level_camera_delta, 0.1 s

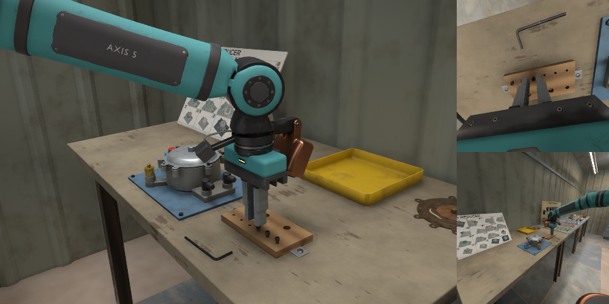R 32 335 605, 0 100 0, -57 0 82, 15. Base. Camera 383, -2 34 94, 100 5 0

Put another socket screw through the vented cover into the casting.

R499514501 B500500500
